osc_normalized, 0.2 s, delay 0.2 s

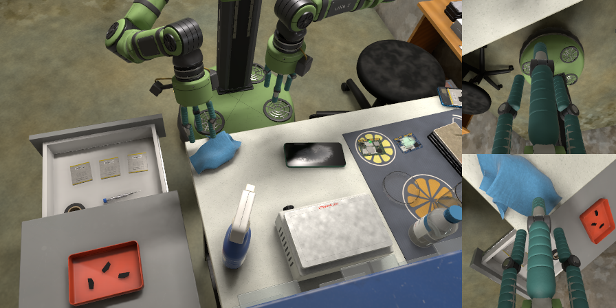R 534 -281 339, 42 6 -91, 91 -2 42, 44. L 469 -76 374, 1 0 -100, 9 -100 0, 46. Camera 1010 -369 1051, -48 17 -86, 25 97 5

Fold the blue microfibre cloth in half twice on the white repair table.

[0.056, -0.061, -0.022, 0.007, 0.184, -0.117, 0.14, 0.000, 0.000, 0.000, 0.000, 0.000, 0.000, 0.11]
